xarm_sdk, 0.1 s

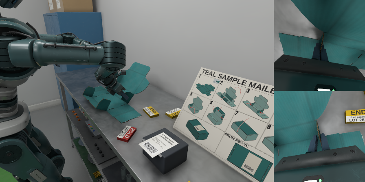R 517 -103 52, 61 1 -79, 2 -100 0, 14. L 523 105 46, -9 0 -100, 2 -100 0, 2. Base. Camera 78 -884 474, 51 76 -40, 83 -56 -1
right.set_servo_cartesian([516.9, -102.6, 52.2, -180.0, -37.4, 0.9])
right.set_gripper_position(108)
left.set_servo_cartesian([523.0, 105.1, 46.2, -179.8, 5.2, 1.3])
left.set_gripper_position(16)
base.move(0.0, 0.0, 0.0)

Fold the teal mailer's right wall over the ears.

right.set_servo_cartesian([515.7, -102.8, 52.2, -179.4, -37.6, 0.5])
right.set_gripper_position(114)
left.set_servo_cartesian([523.2, 104.8, 45.5, -180.0, 4.9, 1.4])
left.set_gripper_position(0)
base.move(-0.1, 0.0, 0.0)
